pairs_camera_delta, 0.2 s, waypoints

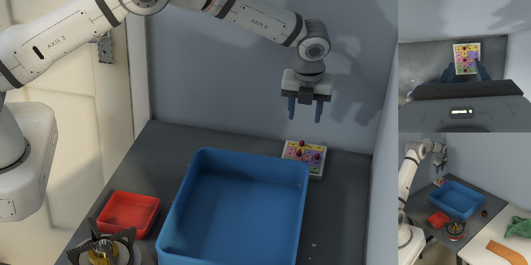R 250 -41 1396, 6 68 73, 97 14 -21, 50. Base. Camera 1672, 0 -82 -57

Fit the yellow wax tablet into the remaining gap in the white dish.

done
